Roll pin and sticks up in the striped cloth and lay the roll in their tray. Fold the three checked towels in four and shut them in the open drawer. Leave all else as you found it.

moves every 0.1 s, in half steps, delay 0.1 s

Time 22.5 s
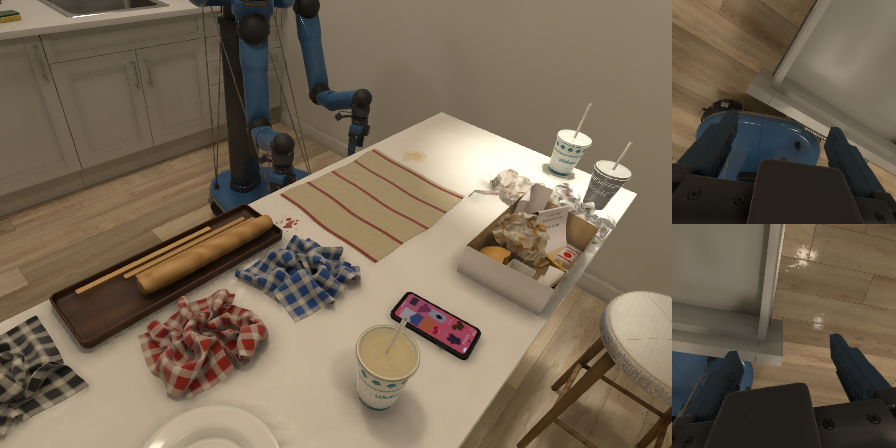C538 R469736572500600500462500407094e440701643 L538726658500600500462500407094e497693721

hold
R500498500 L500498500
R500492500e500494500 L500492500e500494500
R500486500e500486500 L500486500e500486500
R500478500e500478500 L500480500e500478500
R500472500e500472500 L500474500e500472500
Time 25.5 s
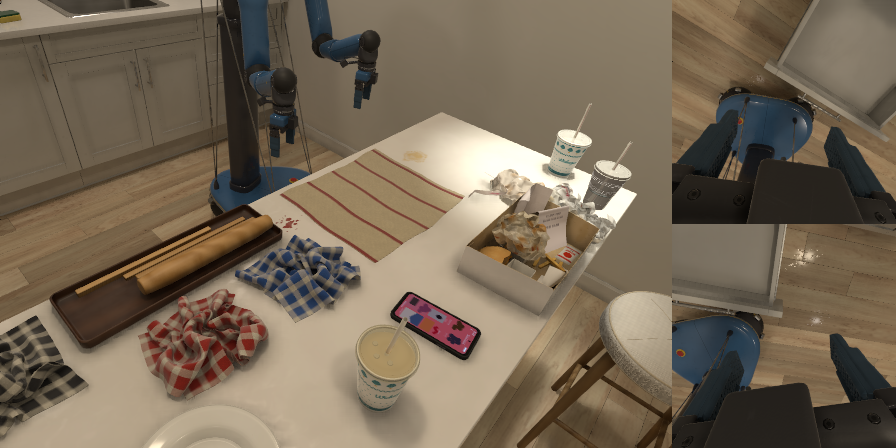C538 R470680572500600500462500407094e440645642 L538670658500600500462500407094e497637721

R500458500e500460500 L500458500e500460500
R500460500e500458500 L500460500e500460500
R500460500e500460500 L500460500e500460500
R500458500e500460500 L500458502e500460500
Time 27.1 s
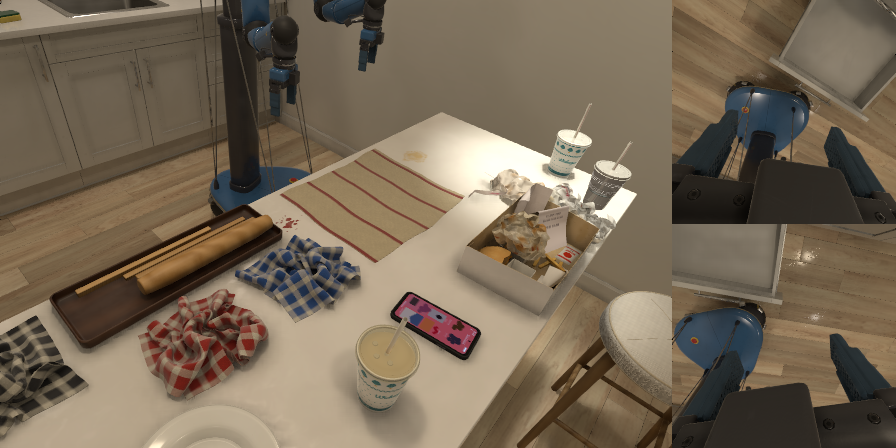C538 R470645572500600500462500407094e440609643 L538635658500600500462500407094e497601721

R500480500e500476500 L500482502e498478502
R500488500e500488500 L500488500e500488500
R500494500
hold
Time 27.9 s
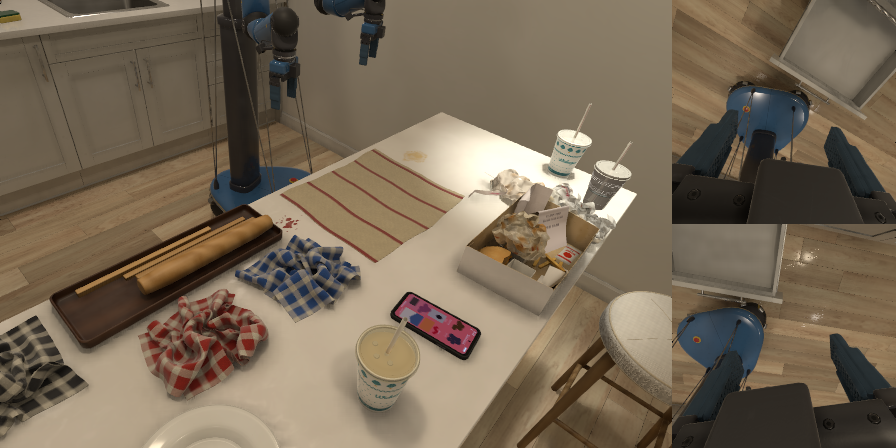C538 R470639570502600499460500408094e441606640 L540630657502600499460500408094e498598720

R529442444489520487500 L539444472489520487500
R531436438489522485500 L542438468487522485500
R531436438487522485500 L542438468487522485500
R531434438487522485500 L540438470487522485500
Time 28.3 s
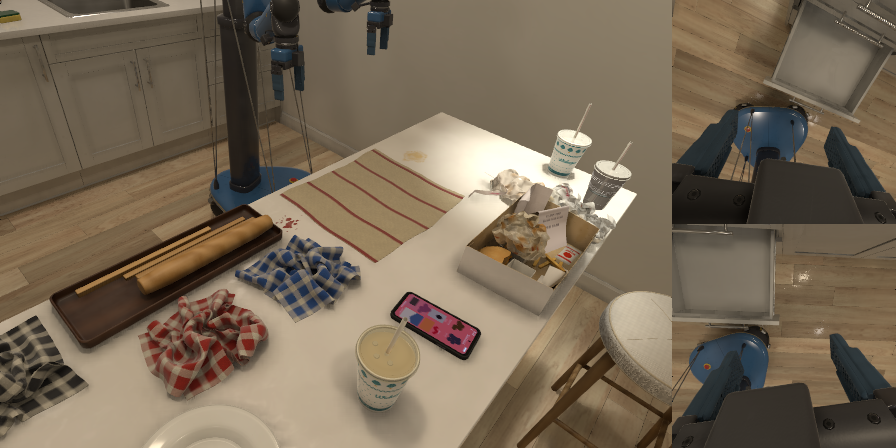C538 R477627558511599489446497416094e444603630 L548617651511599489446497416094e502594716

R531434438487522485500 L540438470487522485500
R531434440487522485500 L540438470487522485500
R529434440487522485500 L540436468487522485500
R529434438487522485500 L540436468487522485500
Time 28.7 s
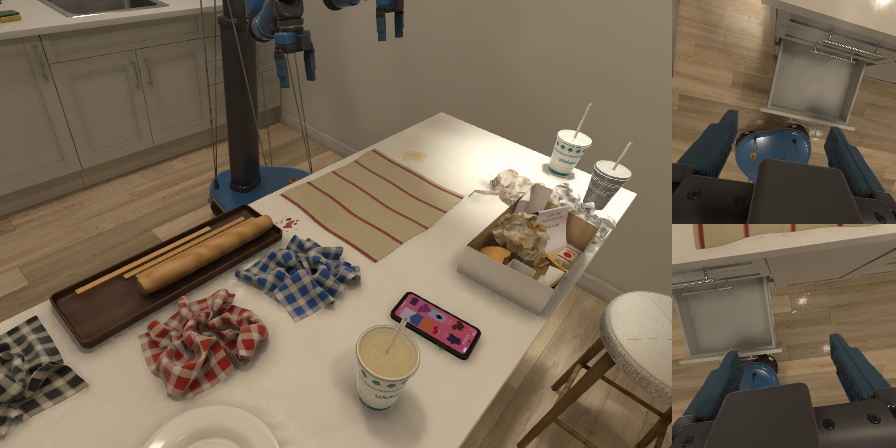C538 R483614546519596479434496425094e447600622 L556606645519596479434496425094e505591712

R529434438485522485500 L540438468487522485500
R531434438485522485500 L540438470487522485500
R529436440487522485500 L538440470487520485500
R521446453489518489500 L531450476489516487500
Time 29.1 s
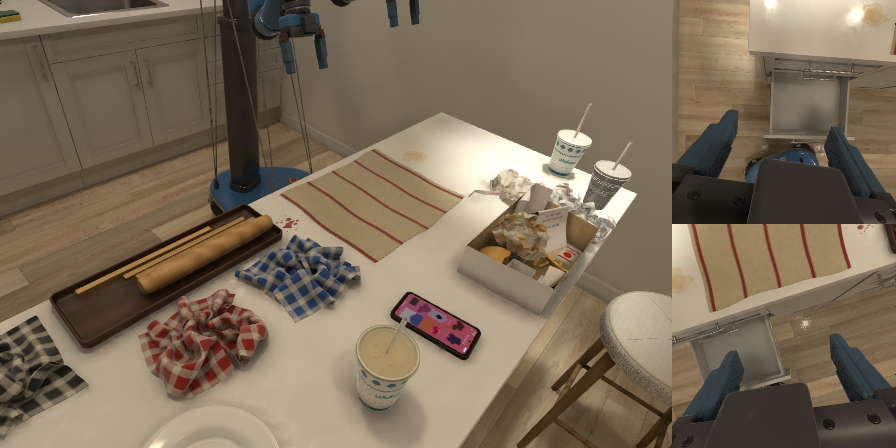C538 R489600532525591466422498438094e452595612 L565592638525591466422498438094e511586708

R514462467492512492500 L521464483494512492500
R507478484496506494500 L510480491496508496500
L502494498498502498500
hold
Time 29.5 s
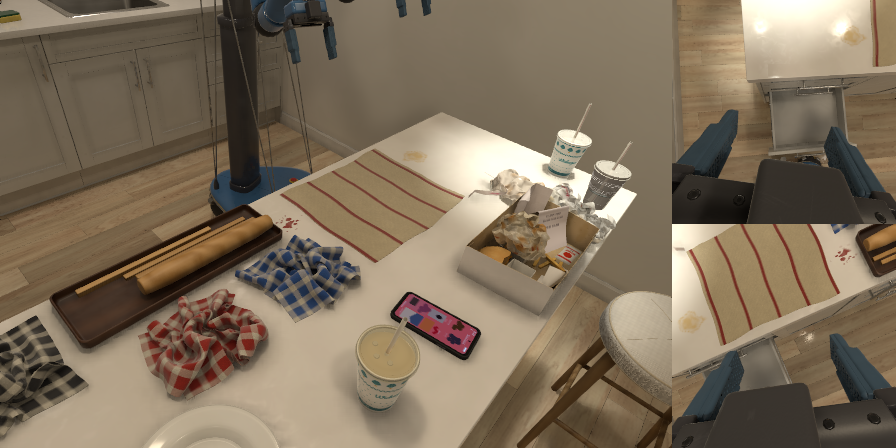C538 R493591524527587458416500446094e454591606 L570584633527587458416500446094e515583706

hold
R500500500
hold
R500502502500496502500 L498502500502502500500
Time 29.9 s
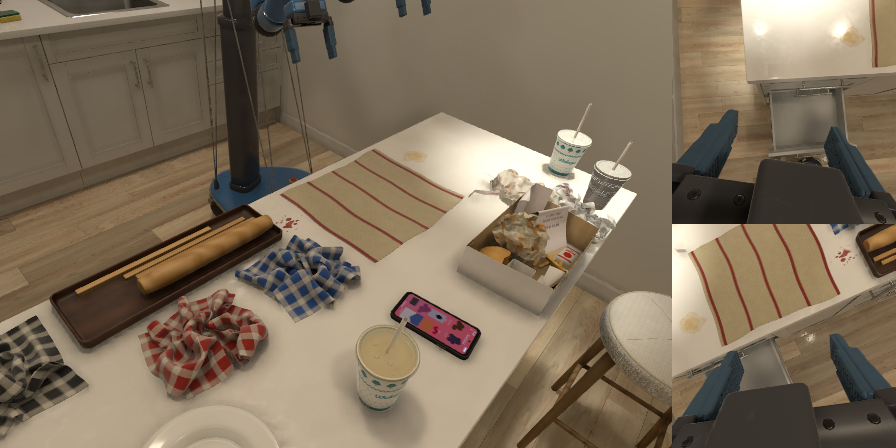C538 R493591524527586458416500446094e454591607 L570584633527587458416500446094e515583706

R496508506500490504500 L496510502504508500500
R492516508500482506500 L492518502506514500500
R491522513501474510500 L488526501508520500500
R491524515501468510500 L486528501510524499500
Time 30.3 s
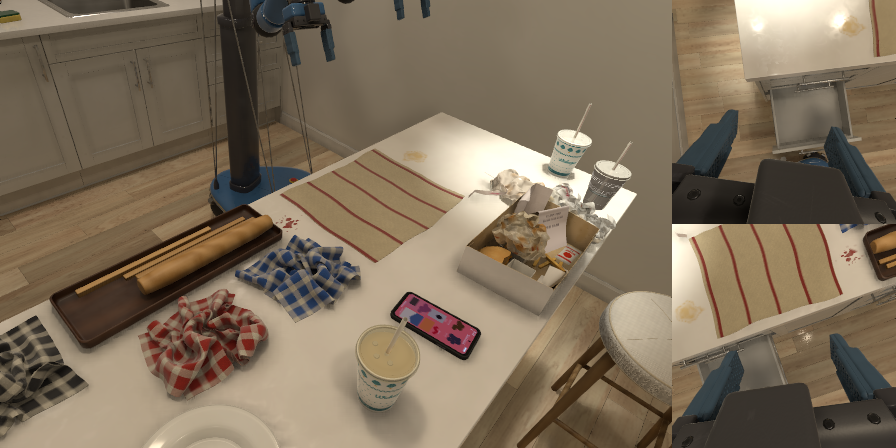C538 R492594526528588462424496435094e453592608 L569588633523588459411503455094e514583707

R489526517503466510500 L486530501510524499500
R489526517503466512500 L486532501510524499500
R489526517501468512500 L486532501510524499500
R489526517501468512500 L488530503510524497500
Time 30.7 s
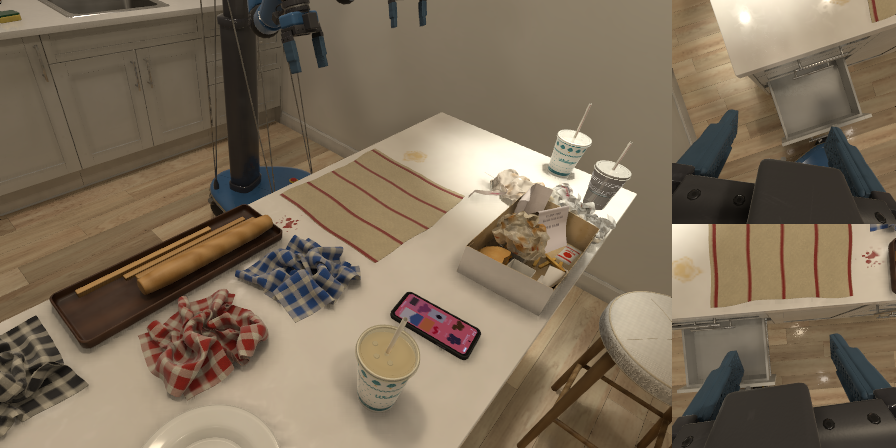C538 R490600530530591470444491418094e451593609 L566595634516591463404506472094e514584707

R489526517501468512500 L488530503510524497500
R489526515501468510500 L488530503510524499500
R489526515503468510500 L488530503510522499500
R489526515503468512500 L488530503510524499500
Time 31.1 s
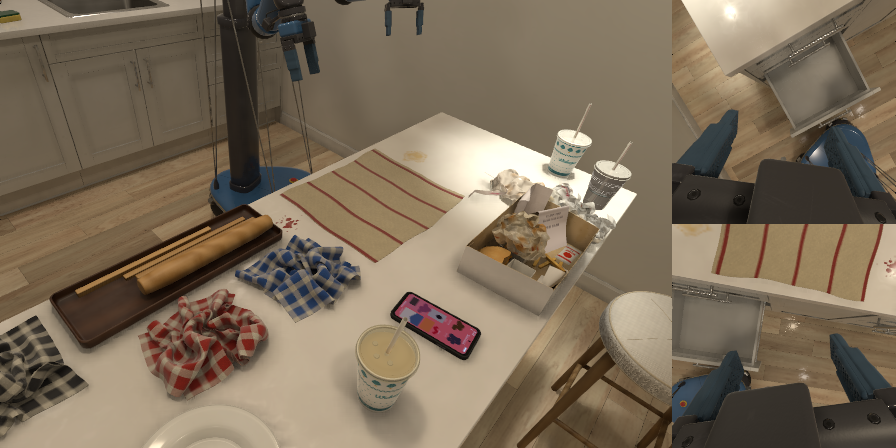C538 R487606533528593478467488406094e449594610 L563602634511594467401509491094e513585708

R487526517501468512500 L486532503510524499500
R487526517501468512500 L486530503510524499500
R487524515501468510500 L488530503512524499500
R487524515501468510500 L488530503512524497500
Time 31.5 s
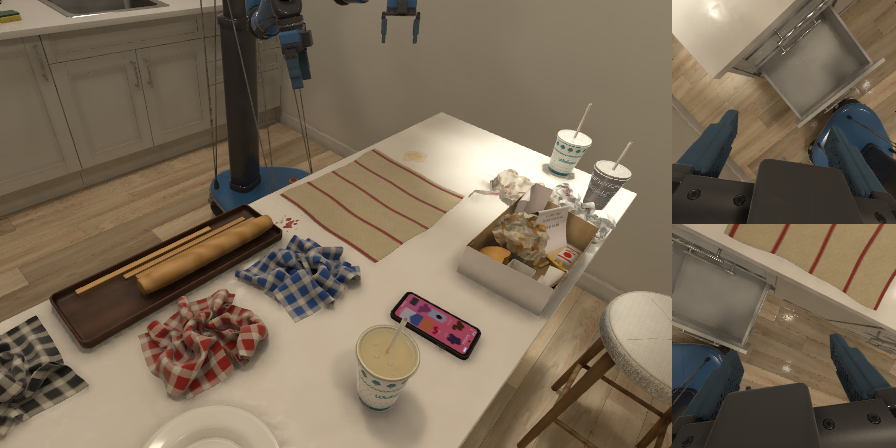C538 R485612536525596485492487401094e449595611 L560609635506596474401509510094e512585707

R487526515503468512500 L488530501510524497500
R487526515503468512500 L488530503510522499500
R489526515501468512500 L488530503510522499500
R489526517501466512500 L488530503510524499500
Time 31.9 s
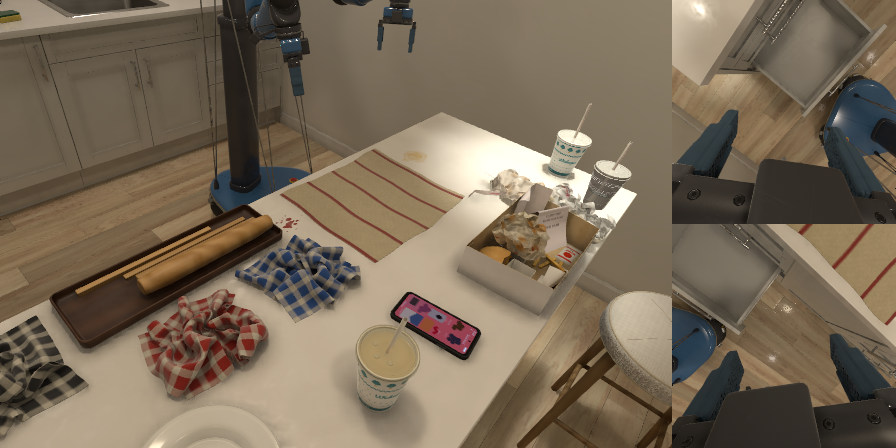C538 R482618540519598492518489402094e448596613 L558616635503598481405508529094e511585706

R487526515501466512500 L488530503510524499500
R487526515501468510500 L488528503510524499500
R487528515501468510500 L488528503510524497500
R487528513501468512500 L488530503510524497500
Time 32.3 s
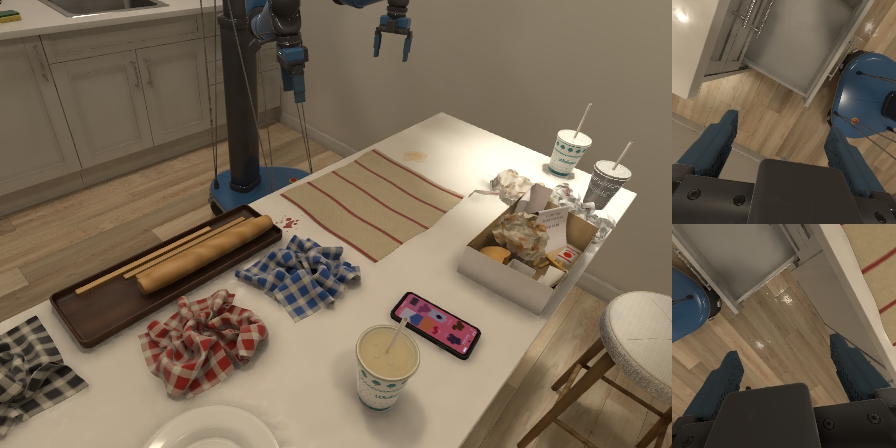C538 R479624543512599497543492410094e448597615 L555622635501599488412506547094e510585705

R487526513501468512500 L488532503510524499500
R487524515501468510500 L490530503510524499500
R487524515501468512500 L490528503510524499500
R487520513501472510500 L490524503510520499500
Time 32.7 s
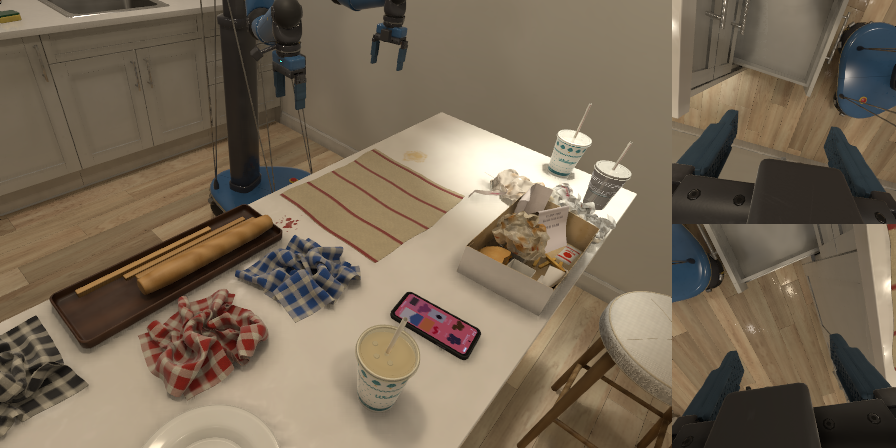C538 R476630546504600499564497424094e448598617 L553629636500600496422502563094e509584704

R489514511502478508500 L492520502508516498500
R492508506502486506500 L496512502504510498500
R498504502 L498506502
hold
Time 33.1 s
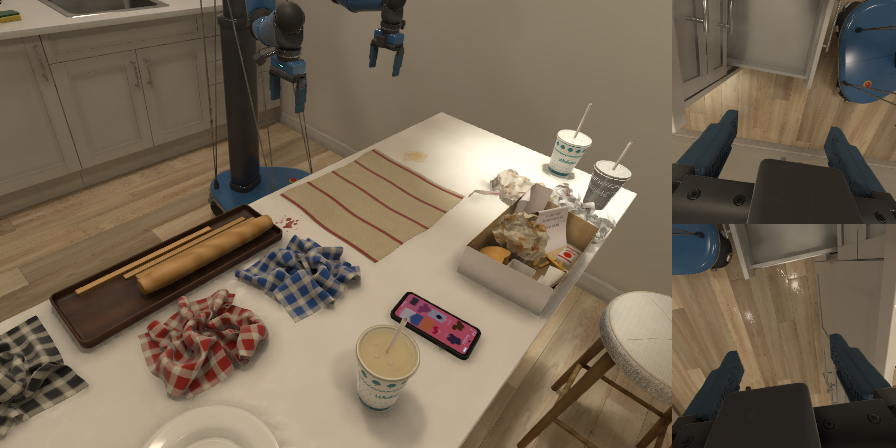C538 R474632547500600501573501431094e448598618 L552632636500600500427500569094e509584703

hold
hold
L498498500 B500499500
B500495498
B501490496
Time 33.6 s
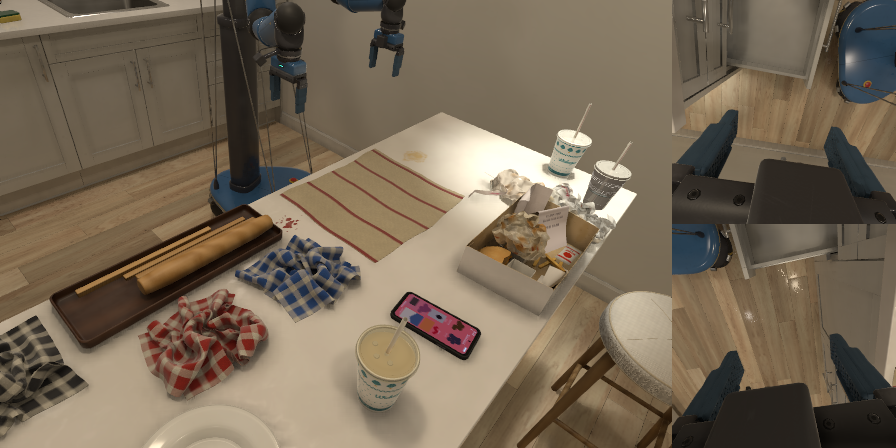C538 R474632547499600500573501431094e448598617 L551632636500600500427501569094e508584702

B501485494
B501480492
B502474490
B502469488
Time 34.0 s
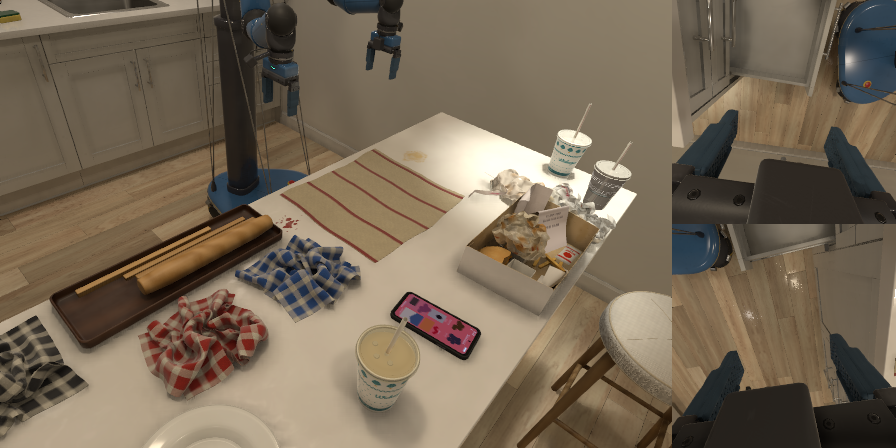C538 R467632538500600500571501429094e443598609 L547632625500600500429501570094e505584692

B502465486
R498500498 B502462485
B503458483
B503455482
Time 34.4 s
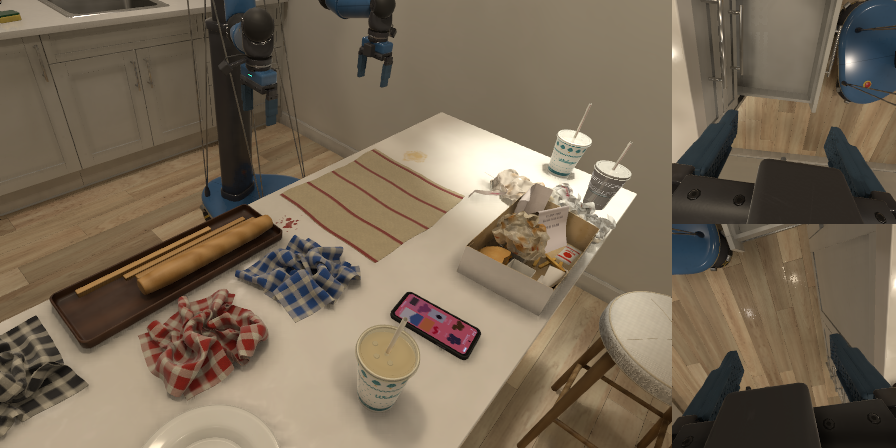C538 R454632520500600501567501426094e432598593 L537632604500600500432500574094e499584673

B503451481
B502449480
B503446478
B503445478
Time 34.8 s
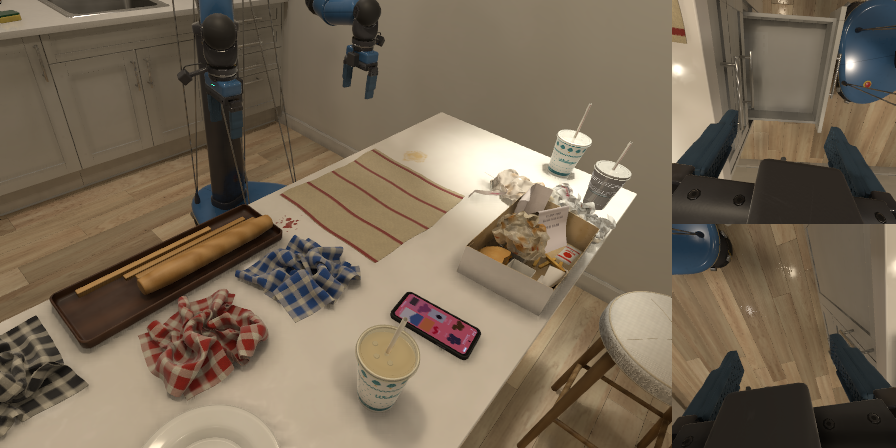C538 R437632501500600501563501423094e422598578 L525632580500600500436500577094e491584655

B503444478
B503443477
B503443477
B503443478
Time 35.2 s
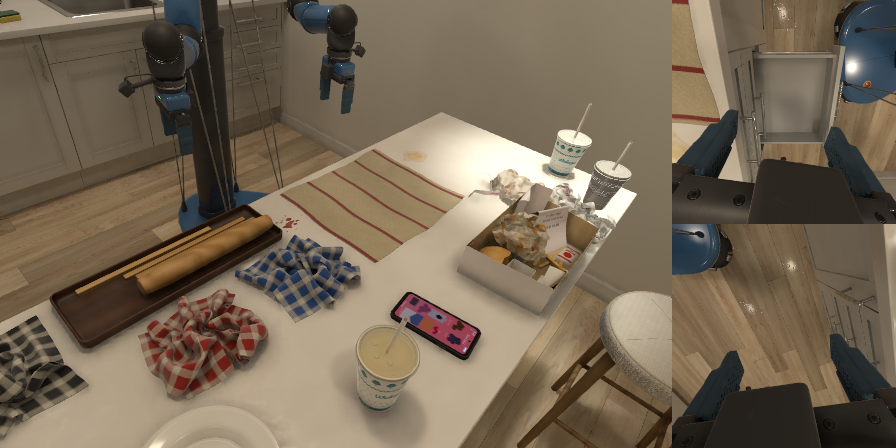C538 R410632475500600501557501418094e399598550 L504632547500600500443500582094e475584621

B503444478
B503445478
B503447479
B503449480
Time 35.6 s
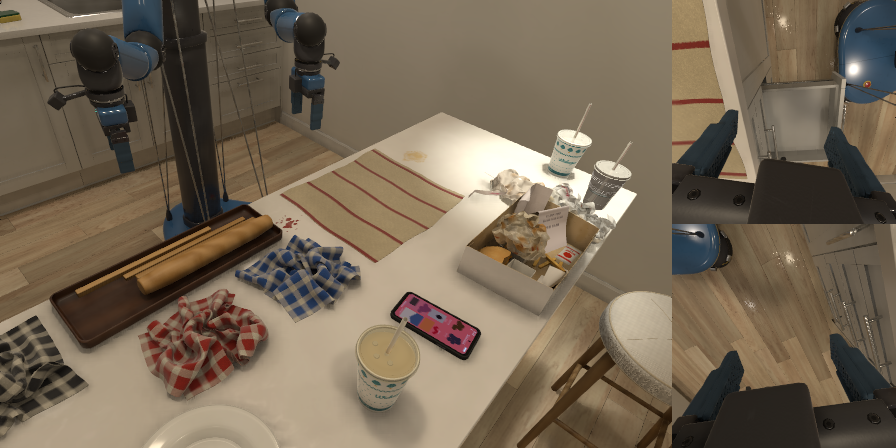C538 R386633454500600501551501414094e380598530 L484632519500600500448500586094e461584595

B503451480
B502454481
B502458483
B502462485
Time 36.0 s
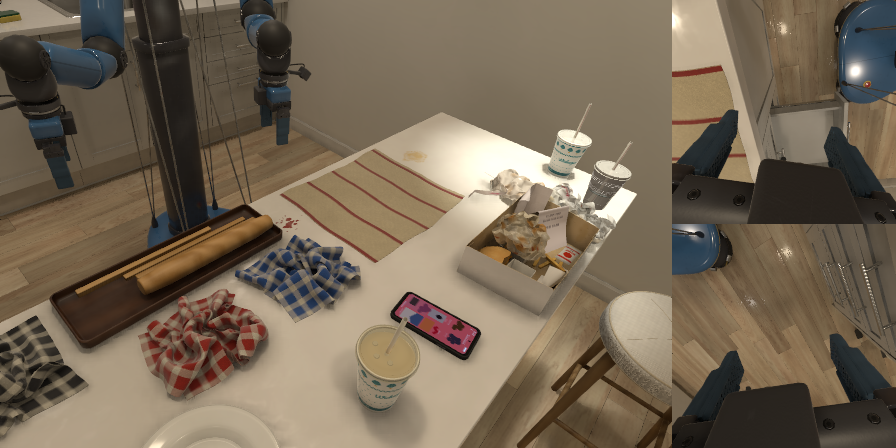C538 R364633438500600501546501411094e363598514 L466632497500600500453500588094e447584575

B502466487
B502470488
B502475490
B502480492
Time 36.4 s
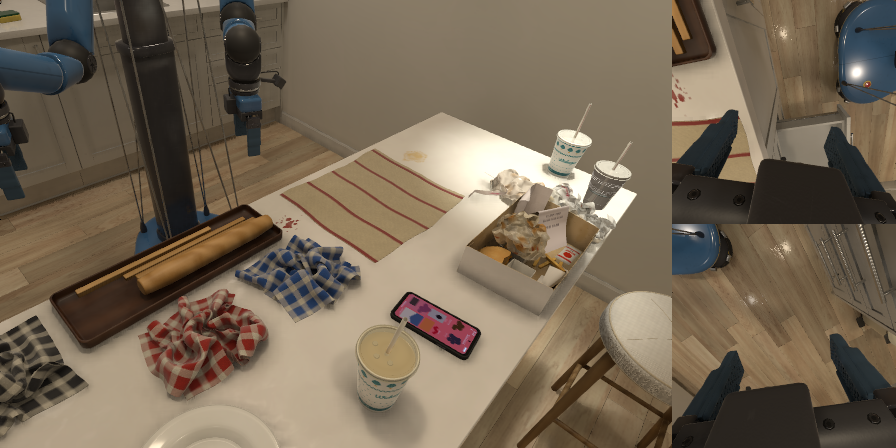C538 R350633428500600501543501410094e351598504 L454632484500600500457500590094e438584562

B501485494
B501490496
B500495498
hold
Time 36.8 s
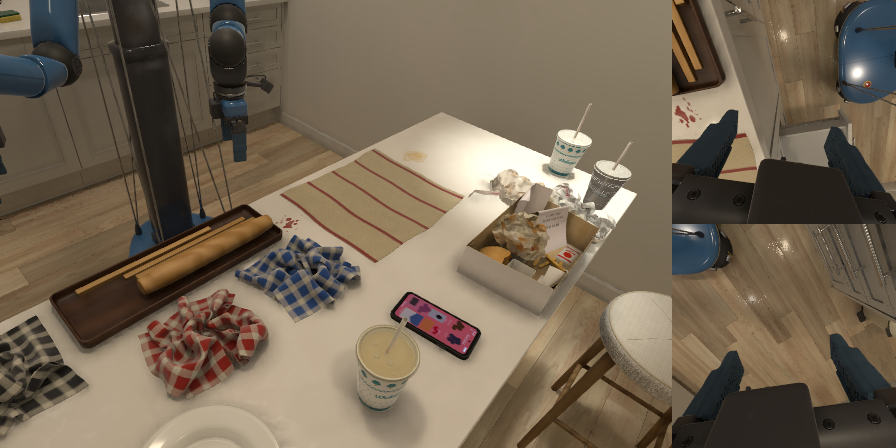C538 R344633425500600501542501409094e347598501 L449632479500600500458500591094e434584557

hold
hold
hold
hold
